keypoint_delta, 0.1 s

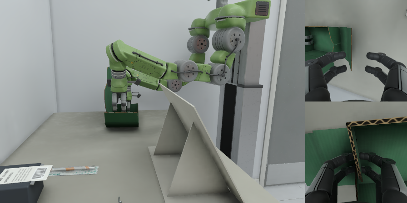R -162 359 1367, -2 100 -1, 2 -1 -100, 0, tips 18 -1 135, 18 12 135, -18 7 136, -18 -7 136. L -140 220 972, -2 94 34, 7 34 -94, 43, tips 18 30 131, 18 -30 130, -18 -30 130, -18 30 131. Base. Camera 364, 0 20 98, 100 -1 0

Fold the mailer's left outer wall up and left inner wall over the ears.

R502520501504500502504500502t500508495i500493501m500492498r500508498 L498501501500500500500501500t501499500i500500500m500500500r500500500 B500500500
